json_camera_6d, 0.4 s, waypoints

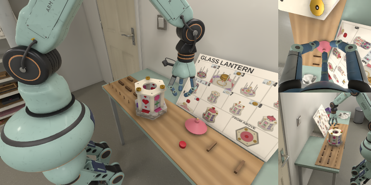R 184 -3 578, 7 81 58, 96 -21 19, 34, tips 0 -25 146, 22 12 146, -21 13 146. Base. Camera 513, -7 -81 -58
{"arm": {"position": [0.184, -0.003, 0.578], "rotation": [-0.278, -0.543, 0.792, 0.958, -0.214, 0.190], "gripper": 0.034, "thumb": [0.000, -0.025, 0.146], "index": [0.022, 0.012, 0.146], "middle": [-0.021, 0.013, 0.146]}, "base": [0.000, 0.000, 0.000]}

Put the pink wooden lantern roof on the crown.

{"arm": {"position": [0.256, 0.095, 0.562], "rotation": [-0.276, -0.538, 0.797, 0.958, -0.219, 0.185], "gripper": 0.034, "thumb": [0.000, -0.025, 0.146], "index": [0.022, 0.012, 0.146], "middle": [-0.021, 0.013, 0.146]}, "base": [0.000, 0.000, 0.000]}
